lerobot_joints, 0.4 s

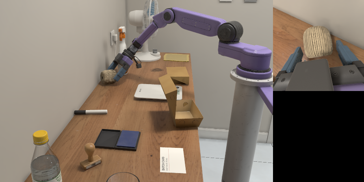R joints 50 -16 77 56 61 50 -115, 624 -292 42, 56 44 -71, 62 -78 1, 94. Camera 289 1056 538, 14 -91 -39, -99 -15 0
{"j1.pos": 50.3, "j2.pos": -16.2, "j3.pos": 77.3, "j4.pos": 55.7, "j5.pos": 61.5, "j6.pos": 50.2, "j7.pos": -115.5, "grip.pos": 100}

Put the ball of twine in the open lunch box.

{"j1.pos": 50.0, "j2.pos": -15.9, "j3.pos": 77.6, "j4.pos": 55.1, "j5.pos": 60.8, "j6.pos": 50.6, "j7.pos": -114.6, "grip.pos": 65}
